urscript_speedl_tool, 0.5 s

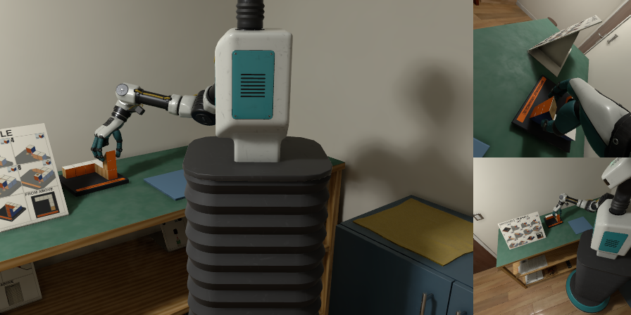R -454 534 1584, 0 100 -2, -75 -1 -67, 48, tips 15 15 124, 24 78 125, 7 78 125, -10 41 62, -21 40 55. Base. Camera 639, 0 32 95, 100 -1 0

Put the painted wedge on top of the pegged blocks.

speedl(in_tool([0.021, 0.011, -0.093, 0.00, 0.01, -0.06]), a=5)
rq_move(126)
set_thumb([0.000, 0.000, 0.000])
set_index([0.000, 0.000, 0.000])
set_middle([0.000, 0.000, 0.000])
set_ring([0.000, 0.000, 0.004])
set_little([0.000, -0.001, 0.005])
set_base([0.000, 0.000, 0.000])
